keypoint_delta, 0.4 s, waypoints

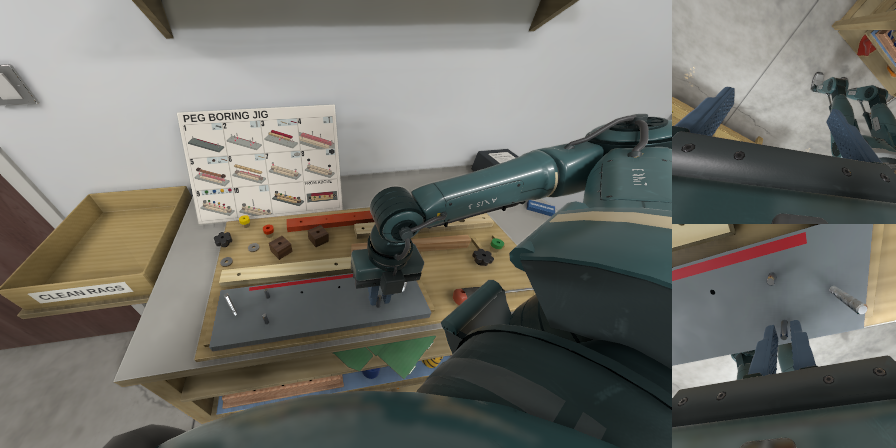R 84 438 277, 0 100 1, 99 0 16, 17. L -558 211 -189, 0 100 0, 81 0 59, 110. Base. Head -36 42. Camera 500, 0 67 74, 100 0 0

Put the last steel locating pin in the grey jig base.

R500481500501500499501501499 L500500500 B500500500
